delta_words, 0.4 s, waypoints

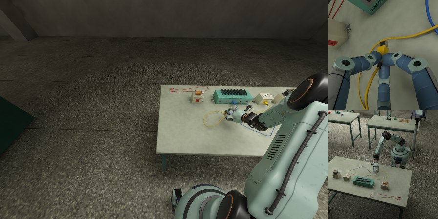R 479 665 495, -17 66 73, 30 74 -60, 5, tips 0 -11 146, 6 3 144, -11 8 146. Base. Camera 736, 0 78 62, 100 0 0

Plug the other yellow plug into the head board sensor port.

R right 5 down 7 away 46 tipaway 13 ccw 11 tipleft 4 close 5t500512494i489494493m515489491 B500500500
